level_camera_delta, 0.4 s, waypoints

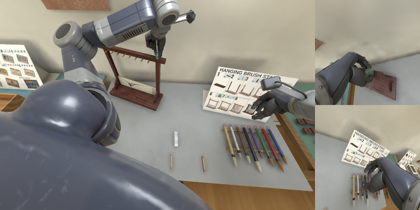R 359 335 183, -1 100 0, 55 1 83, 28, tips 15 25 125, 24 68 126, 6 68 126, -10 40 66, -22 39 60. L 4 305 494, 0 100 0, 27 0 -96, 19, tips 15 -30 124, 23 -63 125, 6 -65 125, -10 -41 64, -21 -39 58. Base. Head 34 57. Camera 675, 0 84 54, 100 0 0

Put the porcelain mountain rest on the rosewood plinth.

R499500500t500500500i500500500m500500500r500500500l500500500 L499500499500589501484t501487497i499507498m499506498r500500496l501499496 B500500500
